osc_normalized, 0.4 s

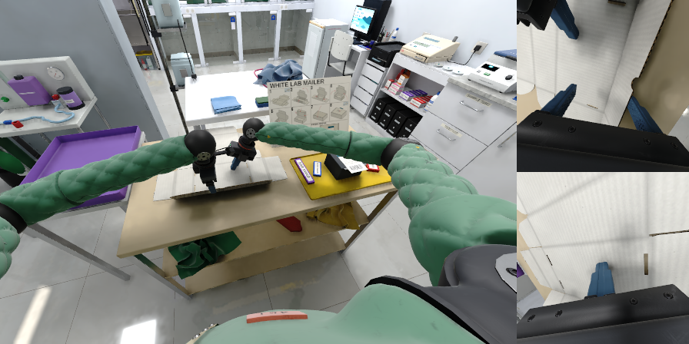R 737 -55 835, 1 46 -89, -1 -89 -46, 0. L 632 38 899, 24 0 -97, -97 2 -24, 92. Base. Head -14 47. Camera 134 -20 1444, 66 -16 -73, -24 -97 0

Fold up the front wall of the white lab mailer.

[0.005, -0.001, -0.004, 0.000, 0.000, 0.000, 0.99, 0.349, -0.007, -0.033, 0.000, -0.199, 0.002, -0.64, 0.000, 0.000, 0.000, 0.000, 0.000]
